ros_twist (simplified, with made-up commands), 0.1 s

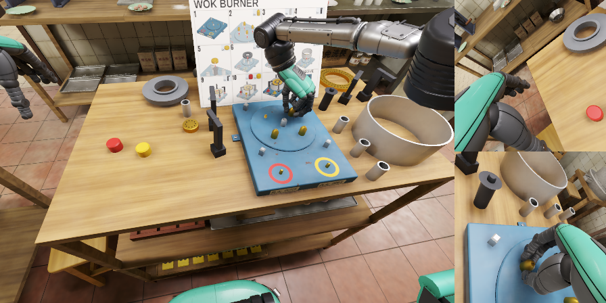R 566 -291 53, -1 1 -100, -60 -80 0, 12, tips 11 33 124, 24 58 124, 6 62 126, -10 43 56, -22 42 51. L 542 298 178, 0 0 -100, -100 -2 0, 96, tips 15 12 123, 21 -106 124, 4 -106 125, -13 -107 122, -28 -104 102. Base. Head -10 42. Camera 148 -14 422, 61 -13 -78, -17 -99 3

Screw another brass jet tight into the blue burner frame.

right_twist: {linear: {x: 0.001, y: -0.011, z: 0.117}, angular: {x: 0.00, y: 0.01, z: 0.43}}
right_gripper: {position: 0.015}
right_thumb: {thumb_x: -0.002, thumb_y: -0.013, thumb_z: 0.001}
right_index: {index_x: 0.000, index_y: 0.013, index_z: 0.002}
right_middle: {middle_x: 0.000, middle_y: 0.010, middle_z: 0.001}
right_ring: {ring_x: 0.000, ring_y: 0.000, ring_z: 0.000}
right_little: {little_x: 0.000, little_y: 0.000, little_z: 0.000}
left_twist: {linear: {x: 0.000, y: 0.000, z: 0.000}, angular: {x: 0.00, y: 0.00, z: 0.00}}
left_gripper: {position: 0.096}
left_thumb: {thumb_x: 0.000, thumb_y: 0.000, thumb_z: 0.000}
left_index: {index_x: 0.000, index_y: 0.000, index_z: 0.000}
left_middle: {middle_x: 0.000, middle_y: 0.000, middle_z: 0.000}
left_ring: {ring_x: 0.000, ring_y: 0.000, ring_z: 0.000}
left_little: {little_x: 0.000, little_y: 0.000, little_z: 0.000}
cmd_vel: {linear: {x: 0.000, y: 0.000}, angular: {z: 0.00}}
head: {pan: 0.00, tilt: 0.00}
